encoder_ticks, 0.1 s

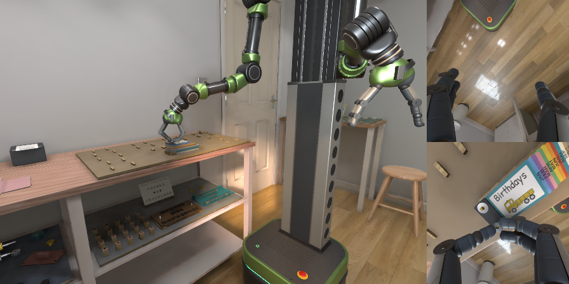R joints 12 2 79 -25 -40 -145, 527 -355 76, 7 -5 -100, -82 57 -9, 4, tips 0 -12 130, 12 10 131, -12 10 131. L joints 22 -12 116 -42 -110 -89, 321 392 213, 0 0 -100, -58 82 0, 126, tips 0 75 145, 12 -74 147, -12 -74 147. Torso joints 839. Base. Camera 1018 530 295, -63 -75 -22, -76 65 -3
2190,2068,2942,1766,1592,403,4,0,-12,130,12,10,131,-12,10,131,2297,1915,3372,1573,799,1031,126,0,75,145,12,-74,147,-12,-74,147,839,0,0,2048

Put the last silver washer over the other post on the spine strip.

2191,2069,2933,1764,1599,407,0,0,-7,128,12,7,129,-12,7,129,2297,1915,3372,1573,799,1031,126,0,75,145,12,-74,147,-12,-74,147,839,0,0,2048
